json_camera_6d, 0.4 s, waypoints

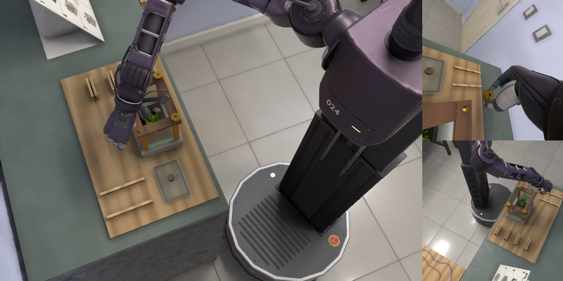R -222 1 1121, -21 36 91, -28 87 -41, 11, tips 12 22 105, 13 54 105, 6 38 53, -8 36 47, -18 35 43. Base. Camera 2066, 2 -42 -91
{"arm": {"position": [-0.222, 0.001, 1.121], "rotation": [0.935, 0.344, 0.085, -0.283, 0.868, -0.407], "gripper": 0.011, "thumb": [0.012, 0.022, 0.105], "index": [0.013, 0.054, 0.105], "middle": [0.006, 0.038, 0.053], "ring": [-0.008, 0.036, 0.047], "little": [-0.018, 0.035, 0.043]}, "base": [0.000, 0.000, 0.000]}

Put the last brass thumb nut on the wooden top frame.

{"arm": {"position": [-0.198, -0.038, 1.092], "rotation": [0.975, 0.067, 0.211, 0.028, 0.908, -0.418], "gripper": 0.000, "thumb": [0.013, 0.032, 0.102], "index": [0.014, 0.045, 0.102], "middle": [0.006, 0.038, 0.053], "ring": [-0.008, 0.035, 0.047], "little": [-0.018, 0.035, 0.043]}, "base": [0.000, 0.000, 0.000]}
